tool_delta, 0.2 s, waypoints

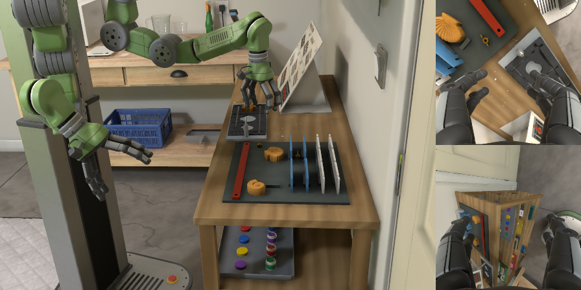R -255 511 965, 60 80 -2, -80 60 -1, 126, tips 18 -74 147, 18 74 147, -18 74 147, -18 -74 147. L 107 527 1421, 3 100 0, -64 2 77, 72, tips 19 44 146, 18 -44 146, -18 -44 147, -18 44 147. Base. Camera 640, -3 42 91, 100 6 0

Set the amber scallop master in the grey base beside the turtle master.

R501500500500500500500i500500500 L569388510533483556501t500499500i500500500m500499500r500500500 B500500500
